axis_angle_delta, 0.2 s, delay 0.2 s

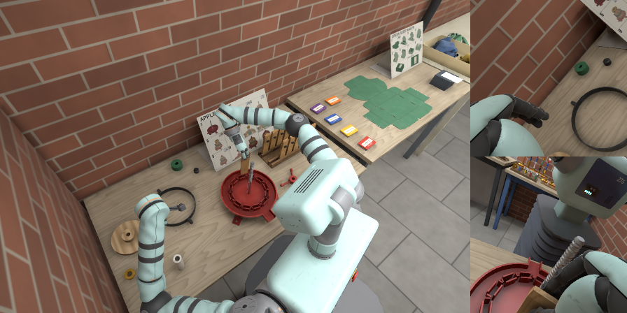R 494 -258 229, -17 -25 -95, -84 54 1, 7, tips 13 28 104, 18 47 106, 3 48 105. L 528 169 270, -3 -4 -100, -94 34 1, 81, tips 13 10 103, 18 -89 104, 3 -90 105. Base. Camera 63 346 1092, 41 -50 -76, -75 -66 3

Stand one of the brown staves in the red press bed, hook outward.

right position: 0.7 0.7 -1.4; rotation: 0.00 -0.10 1.00 4.7; gripper: 0.0; thumb: 0.1 1.1 -0.3; index: -0.1 -0.8 -0.3; middle: 0.0 -0.3 -0.1
left position: 0.0 -0.1 0.0
base: 0.0 0.0 0.0
